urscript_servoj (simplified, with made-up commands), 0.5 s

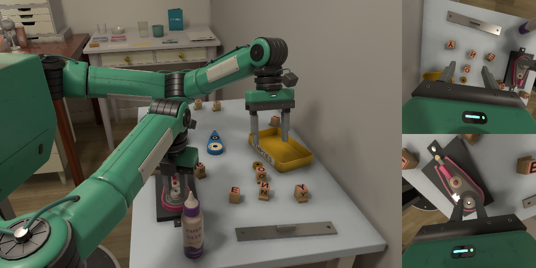R joints 88 11 -86 96 -92 94 -3, 523 62 50, 1 1 -100, 100 -3 1, 28. L joints 76 26 -46 72 75 -103 -30, 738 186 153, 12 -33 -94, -93 -37 1, 64. Torso joints 468. Base. Camera 734 -500 560, -21 84 -51, 97 24 -2
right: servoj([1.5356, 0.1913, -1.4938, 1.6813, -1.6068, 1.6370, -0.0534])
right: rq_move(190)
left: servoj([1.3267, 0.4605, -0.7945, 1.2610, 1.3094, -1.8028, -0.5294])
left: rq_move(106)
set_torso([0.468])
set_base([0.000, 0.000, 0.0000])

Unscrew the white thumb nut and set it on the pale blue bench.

right: servoj([1.5469, 0.1913, -1.5062, 1.6790, -1.5984, 1.6332, -1.1081])
right: rq_move(255)
left: servoj([1.3270, 0.4597, -0.7950, 1.2596, 1.3090, -1.8026, -0.5299])
set_base([0.000, 0.000, 0.0001])
